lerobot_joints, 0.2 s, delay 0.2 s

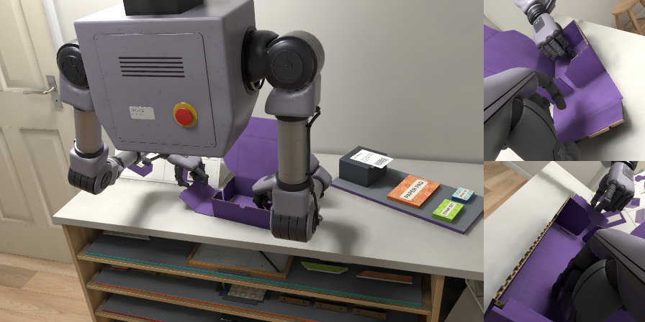R joints -7 -2 89 -139 77 93, 344 -44 16, 1 9 -100, 19 98 9, 0, tips 21 44 81, 20 47 124, 5 44 74, -11 40 66, -27 37 59. L joints 4 20 75 -112 84 76, 402 201 45, 7 -18 -98, 0 98 -18, 27, tips 16 -18 108, 24 -76 110, 5 -44 75, -11 -40 66, -27 -37 60. Torso joints 634. Base. Camera -794 -418 829, 83 31 -47, 31 -95 -9
{"right_j1.pos": -6.9, "right_j2.pos": -1.8, "right_j3.pos": 88.7, "right_j4.pos": -139.0, "right_j5.pos": 76.9, "right_j6.pos": 92.7, "right_grip.pos": 0, "right_thumb_x.pos": 21.1, "right_thumb_y.pos": 44.1, "right_thumb_z.pos": 80.7, "right_index_x.pos": 20.3, "right_index_y.pos": 46.5, "right_index_z.pos": 124.3, "right_middle_x.pos": 5.0, "right_middle_y.pos": 43.6, "right_middle_z.pos": 74.2, "right_ring_x.pos": -11.3, "right_ring_y.pos": 40.4, "right_ring_z.pos": 65.9, "right_little_x.pos": -27.0, "right_little_y.pos": 37.2, "right_little_z.pos": 59.5, "left_j1.pos": 4.0, "left_j2.pos": 20.4, "left_j3.pos": 74.8, "left_j4.pos": -111.7, "left_j5.pos": 83.5, "left_j6.pos": 76.4, "left_grip.pos": 28, "left_thumb_x.pos": 16.3, "left_thumb_y.pos": -18.1, "left_thumb_z.pos": 108.5, "left_index_x.pos": 23.5, "left_index_y.pos": -75.8, "left_index_z.pos": 109.6, "left_middle_x.pos": 5.0, "left_middle_y.pos": -43.9, "left_middle_z.pos": 74.5, "left_ring_x.pos": -11.3, "left_ring_y.pos": -39.7, "left_ring_z.pos": 65.8, "left_little_x.pos": -26.9, "left_little_y.pos": -37.2, "left_little_z.pos": 60.0, "t1.pos": 634.5, "forward.pos": 0.0, "left.pos": 0.0, "turn_left.pos": 0.0}

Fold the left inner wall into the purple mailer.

{"right_j1.pos": -7.1, "right_j2.pos": -2.3, "right_j3.pos": 87.0, "right_j4.pos": -139.5, "right_j5.pos": 75.3, "right_j6.pos": 91.5, "right_grip.pos": 0, "right_thumb_x.pos": 21.6, "right_thumb_y.pos": 44.7, "right_thumb_z.pos": 81.4, "right_index_x.pos": 23.3, "right_index_y.pos": 74.3, "right_index_z.pos": 129.3, "right_middle_x.pos": 5.0, "right_middle_y.pos": 43.6, "right_middle_z.pos": 74.1, "right_ring_x.pos": -11.2, "right_ring_y.pos": 40.0, "right_ring_z.pos": 66.4, "right_little_x.pos": -26.9, "right_little_y.pos": 37.2, "right_little_z.pos": 59.4, "left_j1.pos": 5.2, "left_j2.pos": 23.7, "left_j3.pos": 71.7, "left_j4.pos": -108.5, "left_j5.pos": 84.0, "left_j6.pos": 74.0, "left_grip.pos": 29, "left_thumb_x.pos": 16.0, "left_thumb_y.pos": -17.7, "left_thumb_z.pos": 108.5, "left_index_x.pos": 23.6, "left_index_y.pos": -76.0, "left_index_z.pos": 109.4, "left_middle_x.pos": 5.0, "left_middle_y.pos": -43.2, "left_middle_z.pos": 74.0, "left_ring_x.pos": -11.2, "left_ring_y.pos": -39.3, "left_ring_z.pos": 65.6, "left_little_x.pos": -26.5, "left_little_y.pos": -37.3, "left_little_z.pos": 60.0, "t1.pos": 633.5, "forward.pos": -0.1, "left.pos": 0.1, "turn_left.pos": 0.0}
